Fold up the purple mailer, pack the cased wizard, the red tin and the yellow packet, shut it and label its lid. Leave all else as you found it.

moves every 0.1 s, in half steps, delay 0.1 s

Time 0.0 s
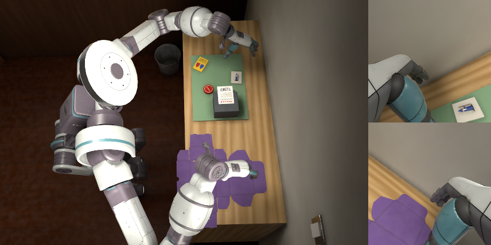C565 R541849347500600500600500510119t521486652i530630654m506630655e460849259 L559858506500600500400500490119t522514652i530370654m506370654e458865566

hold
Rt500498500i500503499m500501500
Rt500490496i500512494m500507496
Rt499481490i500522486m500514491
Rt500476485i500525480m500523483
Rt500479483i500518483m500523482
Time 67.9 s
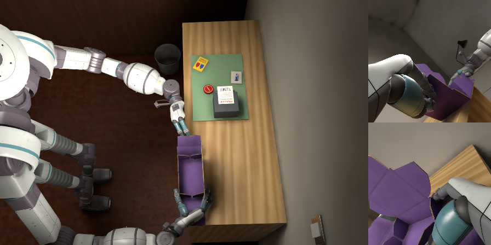C565 R496887339499522597600505500119t524483650i531629654m507623655e358871283 L490877403538553424498582557000t521452653i530433655m506434654e372866507

R500504502t498500501i500506498m500503500 L506490485504502501500t501501500i500500499m500496500
Rt498500500i499507496m500506499 L507486477504502501500t500504500i500496500m499492500
Rt497503501i499509495m499506499 L508482469504502501500t500507500i500493500m499489500
Rt498506502i499509495 L508482458505504503500i500493500m499489500
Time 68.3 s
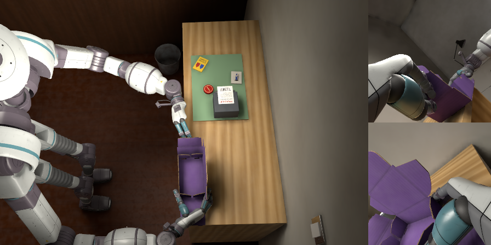C565 R496887338499522597600505500119t523478649i531633652m507628655e358871283 L492874399536556426498580559009t521456653i530428654m506426654e377863508

Rt498508503i499510494 L510482452505504503500m500491501e534492485
Rt498509503i499509494 L510490452
Rt498508503i499507495m500501500 L508500454i500498501m501502501
Rt498507502i500505495 L505512461502502502500i500497501m500505500
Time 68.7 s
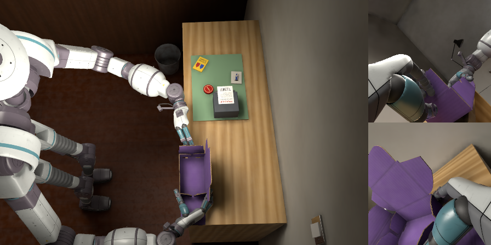C565 R496888339498522597600505500119t522484651i529642648m506631654e358870283 L493871390534558426498579561021t521461653i530424654m505416654e383862504

Ri500496501 L503516465505504503500m500505500
Rt501505501i501493503m500496500 L504518471517506506500
Rt502510503i500489505m500493501 L502518473529508508500i500493502
Rt503516504i500488505m500491501 L503514481537508507500i500492502m500501500
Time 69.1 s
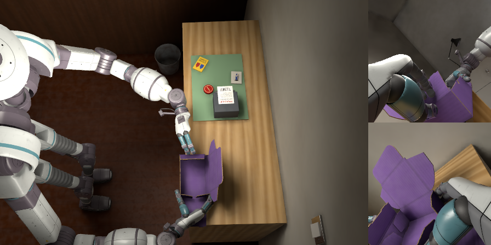C565 R496888338498522597600505500119t520487652i530641647m506633654e358870283 L494874384530563428497576565018t521462653i530427653m506421655e387861503

Rt502516504 L502516486540506509500i500493502
Ri500495502m500492501 L503516490538506511500
Rm500491501 L503514490538506511500
Ri500499500m500490501 L502516488540506511500i501501500
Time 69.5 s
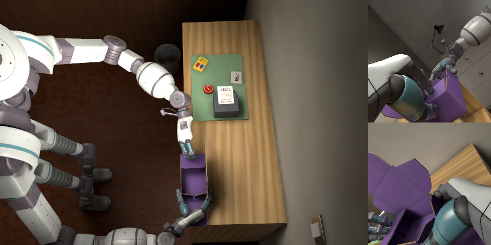C565 R496888338498522597600505501119t521493654i530632651m506631654e358870283 L494877382523580445497557582022t521462653i530418656m506422654e402846510

Rt502506502i500502500m500495501 L502520488540504511500t500501500
Rt502503501i500504499m500496501 L504520487540504511500i500502499
Rt501502501m500496501 L505516489540502511500i500503499
Rt501501500i500502499m500497500 L503512490540502511500m501502500
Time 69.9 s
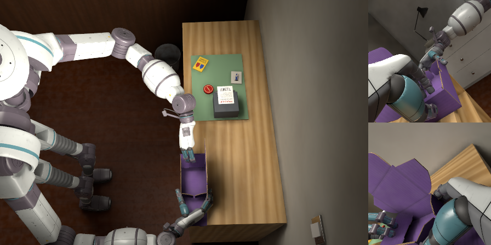C565 R496888339498522598600505501119t522490653i530635650m506632654e358871284 L494880380516593468496533594023t521463653i530419655m505420655e416833508

Rt501499500i500500499 L503514490540502509500t500501500i500501500m501499500
Rt501499500m500498500 L502522488537502507500
Rt500499499 L503526490535500505500t500501500
Rt500502501i500499501m500497501 L501520494523500503500
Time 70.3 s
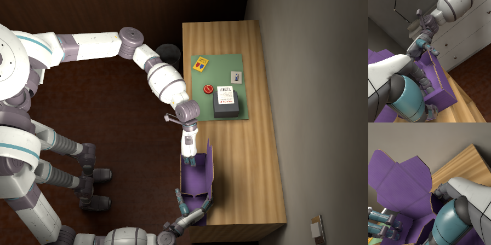C565 R496888339498522597600505500119t522487652i530637649m506632654e358871284 L495883379510599494496507600024t521464653i530420655m506420655e427825501

Rt500508503i500496502m500496501 Lt501500500
Rt501513504i500494503m500494501 L498502500i499500500
Rt500508502i500496501m500496500 Lt501499500m499500500
Ri500496502m500494501
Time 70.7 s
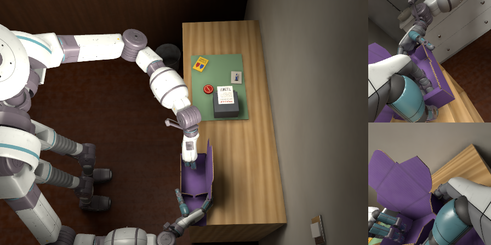C565 R496888339499522597600505500119t522489653i530635650m506632654e358871283 L495886379509600504496496600025t521465653i530420655m506420655e430823497

Rt500503501i500499501m500495501 Li500500499
Rm500493501 Lt501498499m500500499
R498498500t500505501i500498501m500495500
R496498501t501504501i500499500
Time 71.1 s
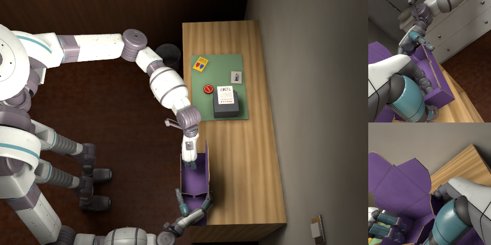C565 R497888339499522597600505500119t522489653i530634651m506631655e358871284 L495886379509600504496497600026t521466653i529419654m505419654e430823497

Rt501503501m500496500 Lt500497500
Rt500501501i500501500m500497501 Lt500492499i500503500m500502500
Rt499501500 Lt501487497i500507498m500504499
Lt501485496i500508498m500505499
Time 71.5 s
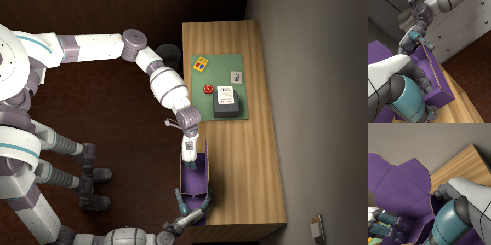C565 R496887339499522597600505500119t522488653i530634651m506631654e357871283 L494886379509600504496497600025t521465653i529419654m506419654e430823497

Rt499500500m500497500 Lt501490497i500505498m500503499
Lt500495499i500502500
Lt500497499i500500501
Rt501504501 Lt499499500i500499501m500500501
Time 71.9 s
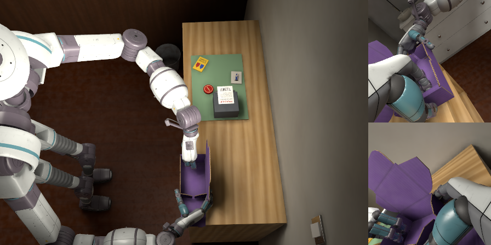C565 R496887338499522597600505500119t521486652i530636650m506630654e357870283 L495886379509600504496497600016t522460652i529424653m506423653e430823497

Rt501508502i500496501m500497501 Lt499500500i500498500m500499501
Lt499500500
Rt500508503i500495502m500495501 Lt499500500i500498500m500499500
Rt500504502i500499501m500496501 Lm500499500
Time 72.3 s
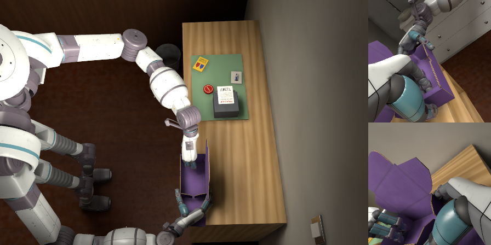C565 R496887339499522597600505500119t522489653i530634651m506630654e358870283 L495886379509600504496497600020t522463653i529422654m506422654e430823497

R500500500t500502501m500497500 Lt499500500i500499501
Rt500502500i500501499 Li500499501
Rt500502501 Lt500499500
Rt500505502i500499500m500496501 L502502502t501495499i500502499m500501500
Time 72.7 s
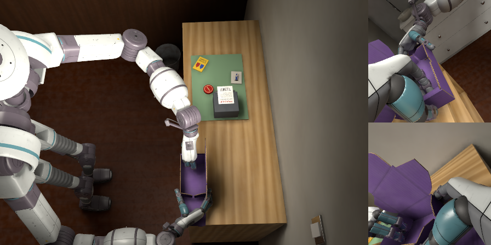C565 R496887339498522597600505500119t521488652i530634651m506630654e358870283 L495886379509600504496497600024t521465653i529420655m506421654e430823497

Rt500510503i500495502m500494501 L505504505500502500500t502487497i500507498m500504499
R498500500t501518504i500491503m501492501 L507504507500504500500t502479494i500512496m501506498
R498500500t501519504m501491501 L507506507500506500500t502477493i500513496m501507497
Rm500490501 L507504507496506501500t502480493i500511496m500507497
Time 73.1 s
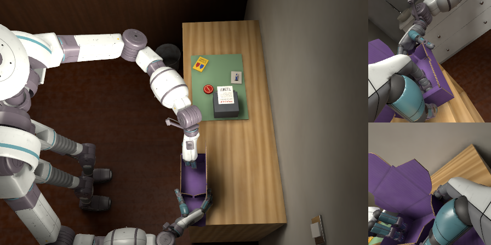C565 R496887338498522597600505500119t521489652i530632651m506631654e358870283 L495886380509600503498497600015t522459652i529425653m506423654e430823497

R497500505 L503502506488502500500t502483494m500504499
L501502506480500501500i500508498
L499502506476500501500m500504499
L501502506474500500500i500510497m500505498
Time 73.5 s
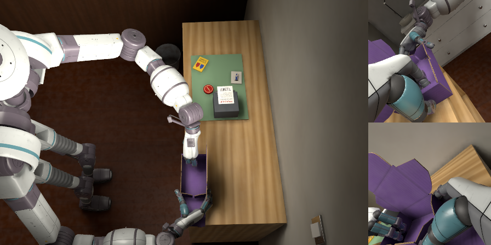C565 R496887338499522597600505500119t522489652i530633651m506631654e357870283 L496887381509600496500504600005t522453650i530428652m506427652e428825499

R501502504 L501502506474500500500t502485495m500506498
L501504506478500501500
L501502504488500500500i499511496m500507497
L500504500498500500500t501486496
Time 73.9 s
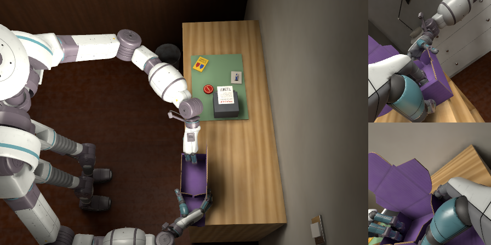C565 R496887338499522597600505500119t522491653i530633651m506631654e357871283 L496887382509598480500520598004t522452650i530428653m506426653e422831503

Rt500514503i500492503m501488502 L501504496512500498500
L501508494520500499500
L503510492524500501500
L501516492524500501500
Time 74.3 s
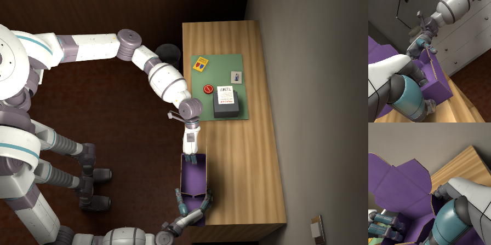C565 R496887338500522597600504499119t522492654i530633651m506631654e357871283 L496887382509598485501515599004t521452651i529428653m505427653e423829502

L501526494522500501500
R500500502500498502500 L501536494520500499500
L501546496518500502500t502483493m501504499
L502544498516500502500
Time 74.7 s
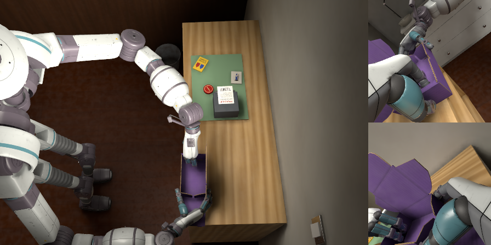C565 R495887338500522597600505499119t522492654i530633651m506632654e357871283 L496888381509600500501500600004t521453652i529430652m505428652e429825497

hold
L500532502
hold
hold
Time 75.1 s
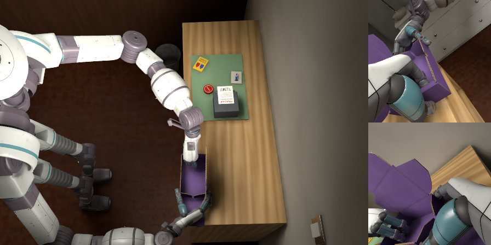C565 R495887338500522597600505499119t521492653i530633651m506632654e356871283 L496890381509599506500494600004t521455651i529431651m506430652e431824495

L501512504504500499500
L501496504t502485496i500506499
L500494502t501495499i500502499m500501500
Lt500501500i500501499m500501499
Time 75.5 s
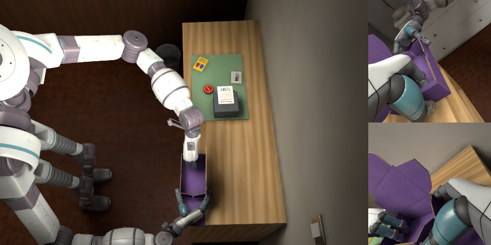C565 R495888338500522597600505499119t522491653i530633651m507631654e356871283 L496889381509599507500493600005t521454652i529430653m506429652e431823495

Lt500501499i500500499m500500499
Lt500501499
Lt500501500i500499500m500499500
Lt500503500i500497500m500497500
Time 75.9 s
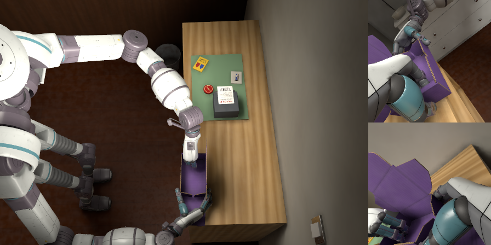C565 R496887339499522597600505499119t522491653i530633651m506631655e357871283 L496889381509599507500493600008t521457651i529429652m506428652e431823495

Lt500509501i500490501m500490501
Lt500510501i500486502m500487502
Li500485502m500490502
Lt500504501m500496502
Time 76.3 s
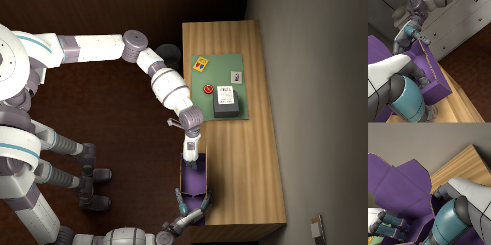C565 R496887339499522597600505500119t522491653i530633652m506631655e357870283 L496889381509599507500493600028t521466652i529417653m506417653e431823495

L500502500i501494501
Li501496501
Rt501514503i499493502m500488501 Lt501501500
L500500500498500500500
L505492503485500496500i500499501m499500499
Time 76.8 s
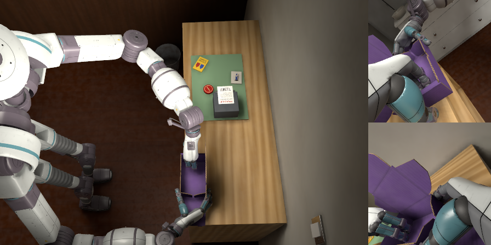C565 R496887339499522597600505500119t521491653i530632652m506630655e357871283 L496888381509599507500493600036t521469653i530411654m506415655e431823495

L511482507471500492500
L512476511460502491500i500505500
L514472512458502492500t500497500i500503499m500502500
L514474510458502492500t500492499i500506499m501503500
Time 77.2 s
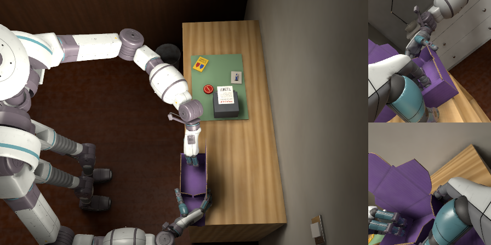C565 R496887339499522597600505500119t523490653i530632652m506630655e357870283 L498884381514598487502513599036t522469653i530412655m505414654e426827501

L513476508460500491500t501487497i499507498m501505499
L509484507459500494500t500501500i500501500m500500501
L507486509459500496500t500503501i500502500m500501500
Rt499515503i500495501 L503492508458500500500t499503501i500499500
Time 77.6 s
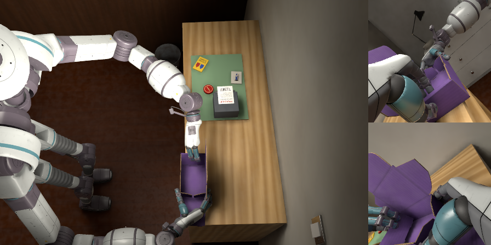C565 R496887338499522597600505500119t523490653i530632652m506630655e357870283 L501879382518590460503540592025t522462652i530417654m506418654e416835506

L501492506460500502500t500493499i500505499m500503499
L499498506466500501500t500500501i500501501m500502501
L501496506472498500500t500498501i500502501m500504501
L501496504480498501500i500502501m500504501
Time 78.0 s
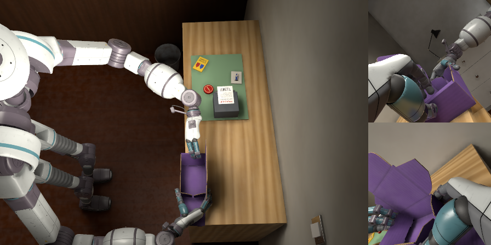C565 R496887339499522597600505500119t523491653i530631651m506630655e357870283 L501877383518577439504562579022t522462653i530419654m506420654e407847503

L501498504486500502500t500496500i500505500m500505500
L501496504490500501500t500496500i500506500m500505500
Rt498515503 L498500502490500499500t500495500i500506500m500505500
L500500500t500498500i500506500m500504500
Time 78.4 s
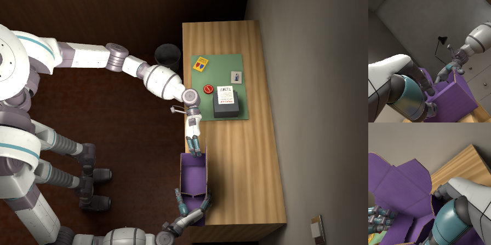C565 R496887339499522597600506500119t522491653i530631651m506630655e357870283 L501876383518571432502569572014t521459653i530424655m506426655e403851501

L500508498t500496499i500503499m500501499
L500518498t500495498m500501499
L498528498t500493498i500503499m500503499
L500534498i500504499
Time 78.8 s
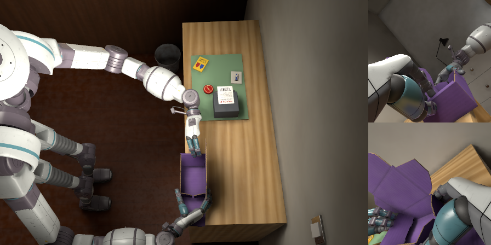C565 R496887338499522597600505500119t520491653i530631651m506630654e357870283 L501877383518569430503571571008t521456653i530427654m506428654e402853500

L500540498500500502500i500506499
L500540498t501496499
Lt502497500
Rt502514503i500495502m500487502 Lt502497500i499510497m500509497
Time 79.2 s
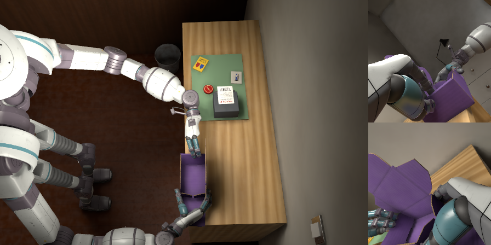C565 R495887338499522597600505500119t520491653i530632651m506631654e357870283 L501879384519568429503572570007t520450651i530423656m506423656e401854498

hold
Lt502497500i500513496m501511497
L501534494t503496499
L501542494
L501548494t503495498i499515495m501512496
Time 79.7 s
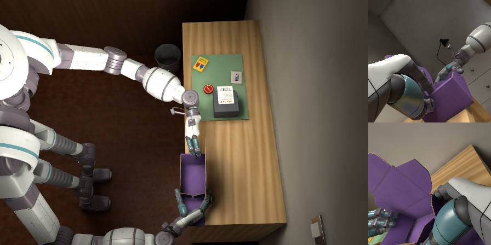C565 R495887338499522597600505499119t520491653i530632651m506631655e357871283 L501879384519568429504572570007t520449651i530422656m506422656e401855498

L501554494t503495498
L501556492t503495499i499517495m500515495
Li499519494m500517494
Lt504495499i499521494
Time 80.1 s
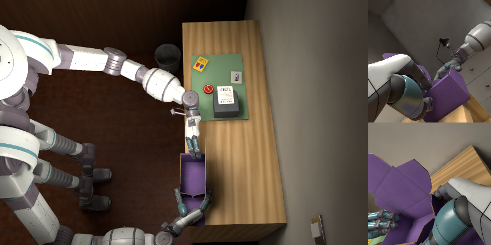C565 R495887338500522597600505499119t521492653i530633651m506631655e357871283 L501882384519568429504572570008t519445649i530418656m506417658e401856497

Lt505493499m501519494
Lt505493498i500522493m501519493
L501534492502500502500t505492498
L501524490506500501500t505494499i499521494
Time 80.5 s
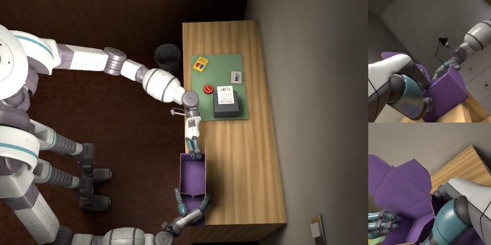C565 R495887338500522597600505499119t521491653i530632651m506631655e357871283 L501883384519569430503571570007t518445649i530418656m505417658e401855498

L498512488510500503500t503496500i499515497m501513496
L496500486510498503500t501498500i500505499m500504499
L496494486512498500500t500499499i501498500m500499500
L494492485520500501500m500498500
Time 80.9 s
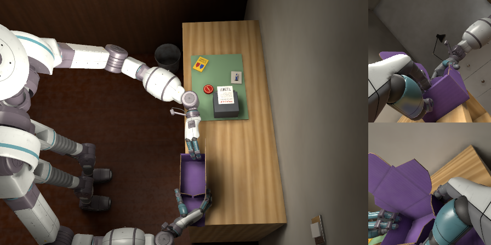C565 R495887338500522597600505499119t521491653i530632651m506630655e356871283 L501882383519573434502567575008t518448650i530420656m505418658e402853501

L494492485529504502500t501497499i500499500m500499500
L494496487535504505500t502496499
L494500487537504507500t502497499i500498500m500498500
L494502487539504507500t503498499i500496500m500496500
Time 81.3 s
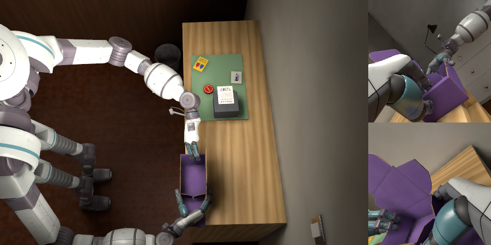C565 R496887338499522597600505500119t521490653i529632652m505630655e357870283 L500881382517584448502552585013t516451650i530418656m505417658e410843505

L492506485539504507500t503495498i500498500m500498500
L490510485539504507500t504497498i500497500m500497500
Rt503514503i499496501 L490514485539504507500t505495498i500499500m500499500
L490516485539502507500t505496498i500498500m500497500
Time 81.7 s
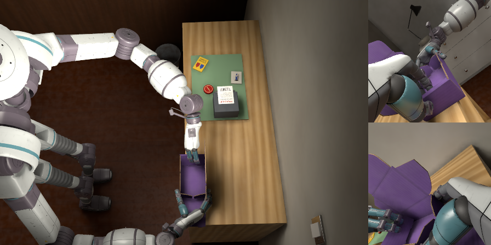C565 R496887338499522597600505500119t520490653i530631652m505630655e357870283 L499882381513595472502528596018t515453650i530415656m505414658e421830505

L492516487537500507500t507508503i499509498m501511496
L493516491527500504500t505510503i499507498m501514496
L495512497516500502500t503508503
L496510503510500501500t500499500i500503499m500502499
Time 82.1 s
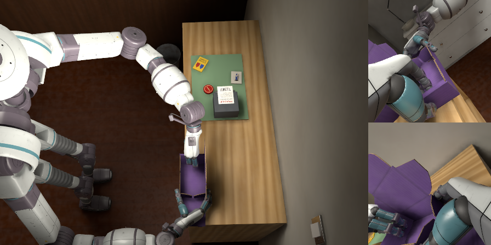C565 R495887338499522597600505500119t522490653i529631652m505629655e357870283 L497884380509599495502504600020t521461652i530420655m506421655e430822499

L497506505508500501500t501489497i500509498m500502498
L496508503506500501500t502479494i500514496m500505497
L498508502504500499500t502480493i500514495m500507497
Rt499515503m501490501 L498504502494500501500t502483494i500511496m500506498
